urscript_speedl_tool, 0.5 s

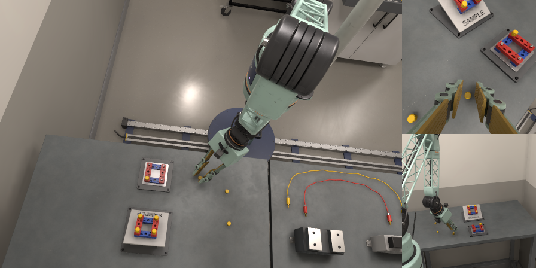R 137 1171 361, -41 86 -30, -58 0 81, 29. Base. Camera 1226, 11 90 42, 99 -12 0

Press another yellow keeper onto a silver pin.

speedl(in_tool([-0.016, 0.001, 0.029, 0.00, 0.00, 0.00]), a=5)
rq_move(213)
set_base([0.000, 0.000, 0.000])
